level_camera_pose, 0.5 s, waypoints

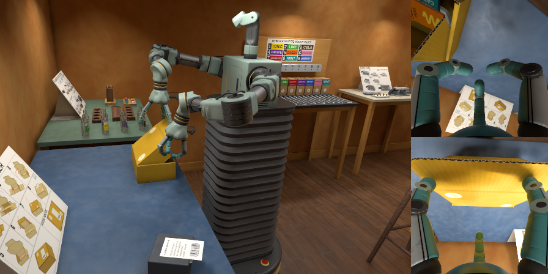R -203 422 1323, -6 100 -3, -17 -4 -99, 142, tips 0 -82 146, 71 40 147, -71 41 147. L -131 501 1110, -31 95 -5, 92 29 -26, 26, tips 0 21 132, 18 -10 133, -18 -10 132. Base. Camera 660, 2 35 94, 100 -5 0
R449605581494600497483496401142t500500500i500500500m500500500 L467625527469595495592529474026t500500500i500500500m500500500 B500500500

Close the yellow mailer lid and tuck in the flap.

R459621581494600497484496401142i499500501 L444621524502600502579500438025
